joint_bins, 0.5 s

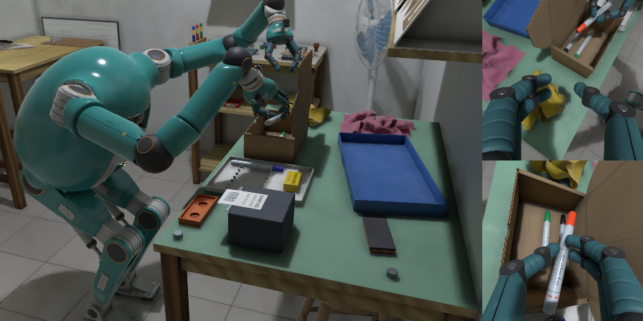R joints 106 49 -27 93 81 -87 48, 625 -26 112, 31 60 -74, 90 8 43, 8, tips 0 -12 145, 12 11 145, -12 14 147. L joints 108 80 -29 93 108 -89 76, 589 214 186, 32 -55 -77, -87 -50 0, 30, tips 0 24 146, 12 -23 147, -12 -23 147. Torso joints 243. Base. Camera 895 -1217 548, -27 86 -43, 95 30 1

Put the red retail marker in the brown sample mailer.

143 109 119 93 136 124 84 0 128 128 128 128 128 128 128 128 128 128 128 128 128 128 128 128 62 128 128 128 128 128 128 128 128 128 128 128 128 128
